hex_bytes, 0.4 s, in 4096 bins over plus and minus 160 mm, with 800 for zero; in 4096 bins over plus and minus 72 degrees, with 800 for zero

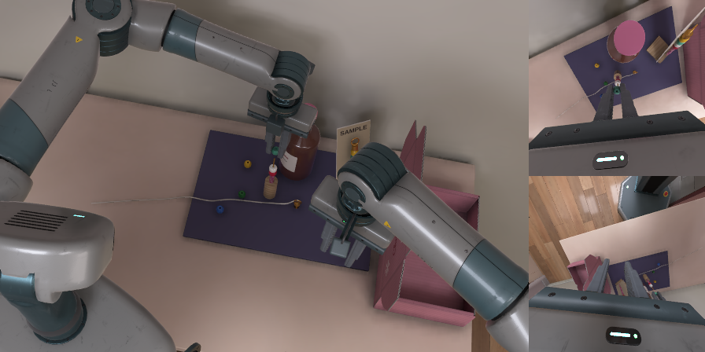R 189 994 404, 0 100 0, -83 0 55, 36. L 104 1200 720, 0 100 0, 92 0 -40, 16. Base. Camera 1411, 6 88 48, 100 -7 0

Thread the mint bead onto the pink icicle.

800800800800800800B847B381C86A800800800E5F800800800
